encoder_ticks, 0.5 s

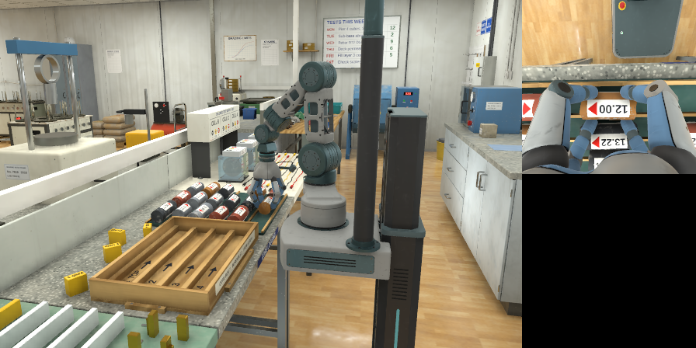R joints 80 -55 -5 146 1 39 -68, 291 -259 47, 0 -1 -100, 73 68 -1, 61, tips 0 -38 157, 38 0 157, 0 43 157, -42 0 157. Torso joints 552. Base. Camera -46 1262 537, 22 -94 -24, -97 -23 -1
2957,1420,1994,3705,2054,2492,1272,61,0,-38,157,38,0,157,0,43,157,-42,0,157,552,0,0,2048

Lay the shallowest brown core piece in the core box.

3009,1345,1962,3655,2055,2574,1296,44,0,-13,145,0,1,138,0,1,137,-1,1,138,551,0,0,2048
